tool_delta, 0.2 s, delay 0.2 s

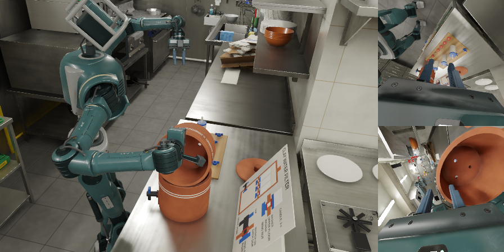R 1 543 838, 19 27 94, -5 96 -27, 40. L -28 542 1569, 5 92 -38, 98 2 19, 36. Base. Camera 919, 2 51 86, 100 -4 0

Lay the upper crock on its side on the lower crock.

R501496556498500500500 L500500500
